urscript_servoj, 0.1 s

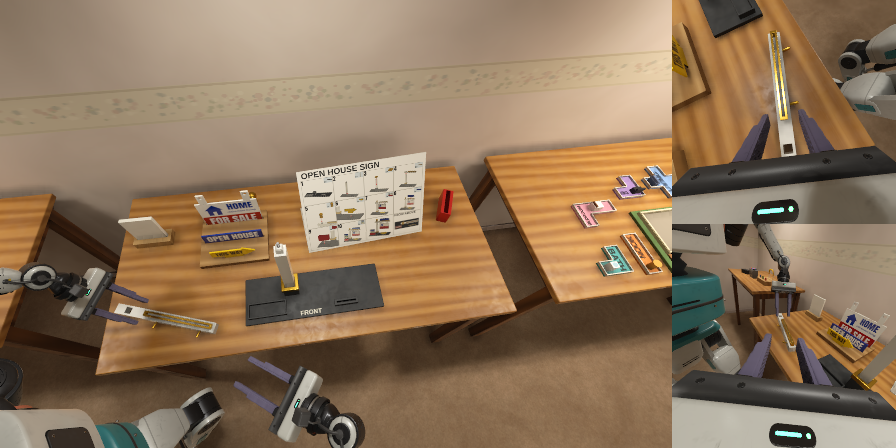R joints 66 37 -72 90 -40 68 100, 392 24 212, -41 86 -31, 90 43 1, 46. L joints 52 129 -97 131 -54 32 -80, 206 406 65, 32 -38 -87, -76 -65 0, 54. Torso joints 284. Base. Camera 498 -139 1008, 33 38 -87, 78 -63 2
servoj([1.1436, 0.6489, -1.2599, 1.5735, -0.6957, 1.1840, 1.7450]) # right
rq_move(162) # right
servoj([0.9029, 2.2532, -1.6983, 2.2866, -0.9412, 0.5594, -1.3995]) # left
rq_move(148) # left
set_torso([0.284])
set_base([0.000, 0.000, 0.0000])

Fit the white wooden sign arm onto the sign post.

servoj([0.9060, 2.2088, -1.7387, 2.2589, -0.9514, 0.5274, -1.4195]) # left
set_base([0.000, 0.000, -0.0003])
